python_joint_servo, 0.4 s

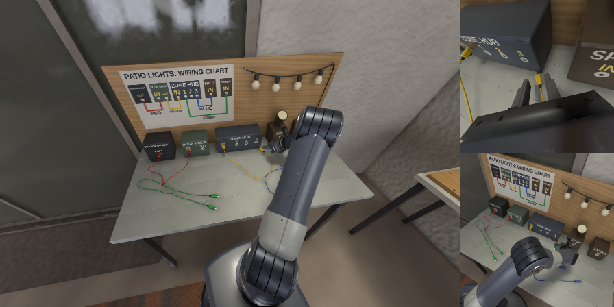R joints 46 51 76 65 50 70, 577 -323 62, 72 26 -64, 35 -94 1, 31. Torso joints 428. Camera 18 105 661, 67 -24 -70, -35 -94 -1
arm.servo_j([0.804, 0.885, 1.335, 1.136, 0.874, 1.213])
arm.gripper.move(0.031)
torso.move(0.428)

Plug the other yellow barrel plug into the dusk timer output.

arm.servo_j([0.766, 0.981, 1.309, 1.209, 0.814, 1.148])
